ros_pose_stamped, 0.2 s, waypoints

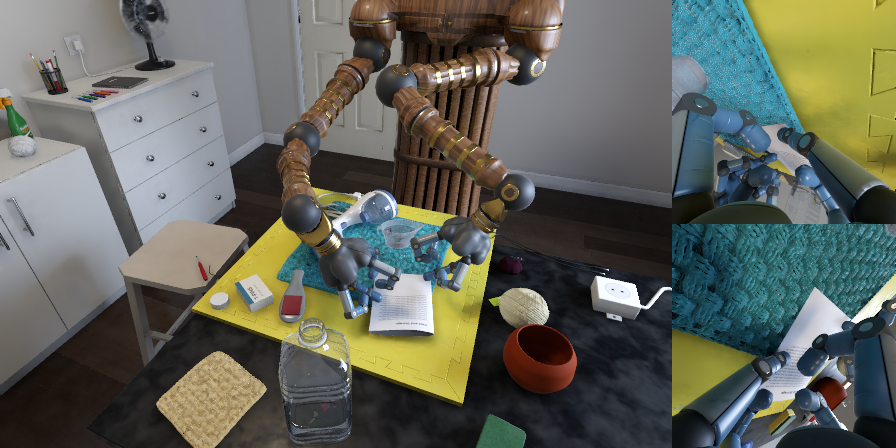R 811 36 784, -20 54 -82, 6 84 54, 14, tips 0 0 179, 34 0 132, 0 34 132, -34 0 132. L 694 132 786, 24 -52 -82, -34 74 -57, 14, tips 0 0 178, 34 0 132, 0 -34 132, -34 0 132. Camera 1476 240 1468, -75 -34 -57, -40 92 -3
right_pose: {position: {x: 0.8111, y: 0.0364, z: 0.7843}, orientation: {x: 0.000, y: -0.953, z: -0.284, w: 0.104}}
right_gripper: {position: 0.0143}
right_thumb: {thumb_x: 0.0000, thumb_y: 0.0001, thumb_z: 0.1786}
right_index: {index_x: 0.0338, index_y: 0.0003, index_z: 0.1324}
right_middle: {middle_x: 0.0001, middle_y: 0.0340, middle_z: 0.1319}
right_ring: {ring_x: -0.0344, ring_y: 0.0003, ring_z: 0.1321}
left_pose: {position: {x: 0.6942, y: 0.1319, z: 0.7859}, orientation: {x: -0.204, y: 0.932, z: -0.294, w: 0.064}}
left_gripper: {position: 0.0143}
left_thumb: {thumb_x: 0.0000, thumb_y: -0.0003, thumb_z: 0.1780}
left_index: {index_x: 0.0339, index_y: -0.0004, index_z: 0.1323}
left_middle: {middle_x: 0.0001, middle_y: -0.0342, middle_z: 0.1321}
left_ring: {ring_x: -0.0344, ring_y: -0.0002, ring_z: 0.1323}

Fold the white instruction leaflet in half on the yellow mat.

right_pose: {position: {x: 0.8112, y: 0.0364, z: 0.7833}, orientation: {x: -0.001, y: -0.953, z: -0.283, w: 0.104}}
right_gripper: {position: 0.0181}
right_thumb: {thumb_x: 0.0000, thumb_y: -0.0032, thumb_z: 0.1802}
right_index: {index_x: 0.0340, index_y: 0.0003, index_z: 0.1323}
right_middle: {middle_x: 0.0001, middle_y: 0.0340, middle_z: 0.1318}
right_ring: {ring_x: -0.0346, ring_y: 0.0004, ring_z: 0.1320}
left_pose: {position: {x: 0.6945, y: 0.1330, z: 0.8062}, orientation: {x: -0.204, y: 0.932, z: -0.294, w: 0.064}}
left_gripper: {position: 0.0150}
left_thumb: {thumb_x: 0.0000, thumb_y: 0.0004, thumb_z: 0.1791}
left_index: {index_x: 0.0338, index_y: -0.0005, index_z: 0.1330}
left_middle: {middle_x: 0.0001, middle_y: -0.0346, middle_z: 0.1324}
left_ring: {ring_x: -0.0345, ring_y: -0.0002, ring_z: 0.1322}
